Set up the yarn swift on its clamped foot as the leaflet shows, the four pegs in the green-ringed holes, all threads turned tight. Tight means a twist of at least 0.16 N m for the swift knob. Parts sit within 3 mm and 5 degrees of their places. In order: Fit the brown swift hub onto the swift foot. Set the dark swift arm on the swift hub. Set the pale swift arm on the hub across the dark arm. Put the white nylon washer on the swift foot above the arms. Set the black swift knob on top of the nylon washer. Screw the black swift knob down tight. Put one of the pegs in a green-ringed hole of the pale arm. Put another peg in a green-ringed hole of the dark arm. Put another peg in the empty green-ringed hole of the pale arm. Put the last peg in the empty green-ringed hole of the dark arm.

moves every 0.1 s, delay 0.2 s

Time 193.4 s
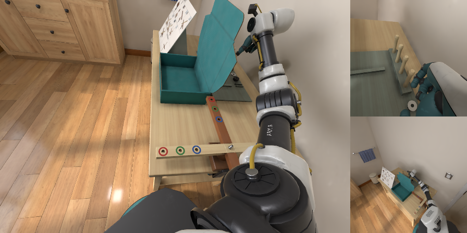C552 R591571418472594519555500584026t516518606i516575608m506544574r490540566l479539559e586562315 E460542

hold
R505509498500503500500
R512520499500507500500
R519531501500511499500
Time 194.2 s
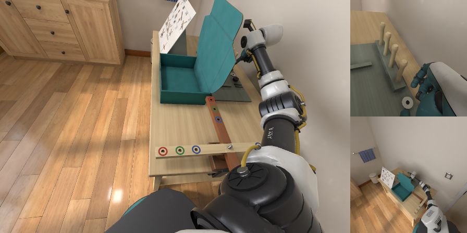C552 R600587420476595522569500573026t516518606i516575608m506544574r490540566l479539559e588565312 E460542

R515528500500509498500
R508515499500505499500
R503504497500502499500
hold
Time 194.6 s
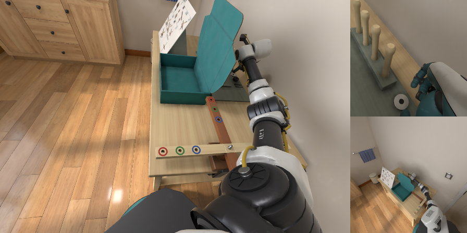C552 R606599422480595524577501564026t516518606i516575608m506544574r490540566l479539559e584571314 E460542

hold
hold
R498505500
R497513502
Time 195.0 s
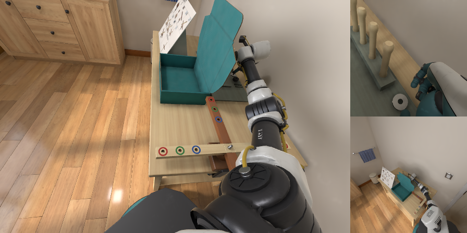C552 R607600422481595524578500563026t516518606i516575608m506544574r490540566l479539559e583572315 E460542

R496517503
R497515501
R498510499
R500505497
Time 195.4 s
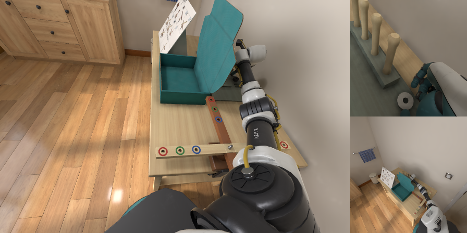C552 R606606424480595523577500563026t516518606i516575608m506544574r490540566l479539559e578575317 E460542

R500501497
hold
R499499497
Rt501505500i501495500
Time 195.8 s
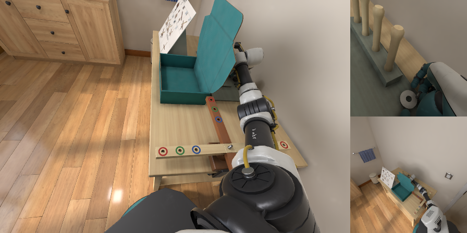C552 R606608424481595524577500563026t516518606i516575608m506544574r490540566l479539559e578575317 E460542

hold
Ri501495500
Ri500495500
Ri500495500
Rt500503500i500495500
